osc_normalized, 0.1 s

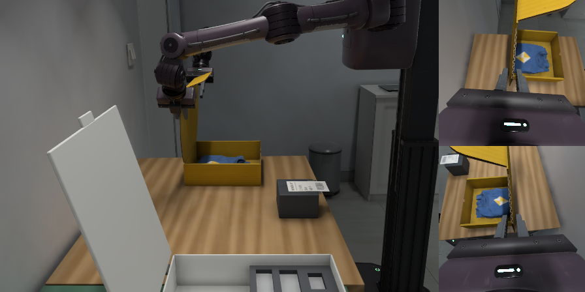R 674 -171 262, 0 71 -70, 100 3 4, 18. L 666 190 261, 4 -70 -71, -100 -2 -4, 17. Base. Camera 381 1472 554, 12 -95 -29, -99 -12 -3

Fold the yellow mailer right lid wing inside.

[0.000, 0.000, 0.000, 0.000, 0.000, 0.000, 0.73, 0.000, 0.000, 0.000, 0.000, 0.000, 0.000, 0.74, 0.000, 0.000, 0.000]
